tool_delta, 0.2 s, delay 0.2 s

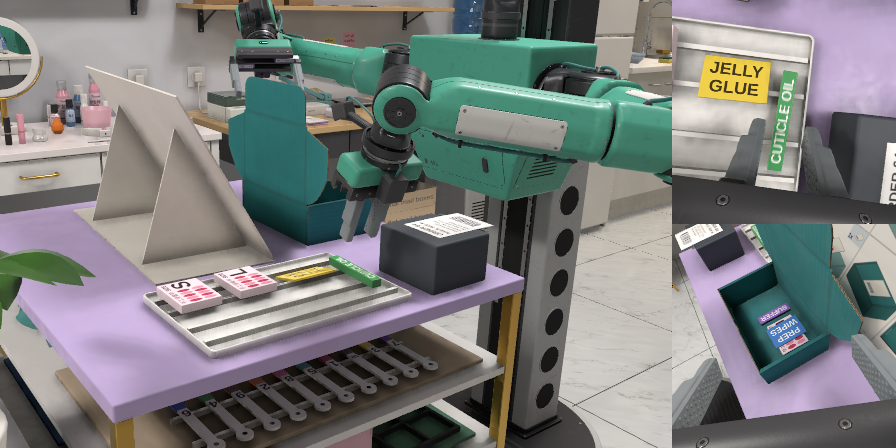R -123 188 1437, 20 62 -76, -97 1 -25, 110. L 43 321 991, -21 93 31, 83 1 56, 32. Base. Camera 406, 1 30 95, 100 -3 0

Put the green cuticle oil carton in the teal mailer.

R500501500500500500500 L495501549500500500500 B500500500
